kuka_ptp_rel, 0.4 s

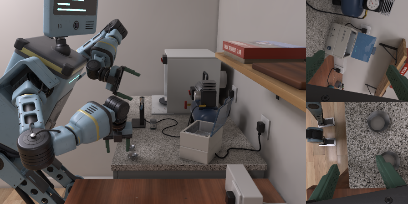R joints 70 64 -40 125 -90 90 -47, 398 -258 843, -5 34 -94, 99 16 0, 66. L joints 158 7 -110 135 -140 84 -144, 451 -40 1048, 90 -28 -33, 32 -9 94, 110. Torso joints 357. Camera 540 -1334 1345, 0 96 -27, 100 0 0

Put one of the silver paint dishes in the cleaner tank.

R: PTP_REL {A1 5.02, A2 -7.05, A3 -1.65, A4 -10.61, A5 -1.81, A6 3.57, A7 -4.18}
L: PTP_REL {A1 0.09, A2 -0.11, A3 0.14, A4 0.13, A5 0.14, A6 0.21, A7 0.08}
